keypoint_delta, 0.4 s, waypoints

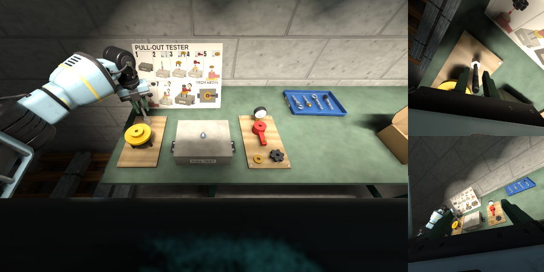R 353 40 -21, -18 22 96, 93 35 10, 110. L -269 432 473, 0 100 1, 91 0 41, 30. Base. Head 0 53. Camera 541, 0 80 60, 100 0 0

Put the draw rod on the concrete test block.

R500500501 L501500500471500487526500512 B500500500 E500499
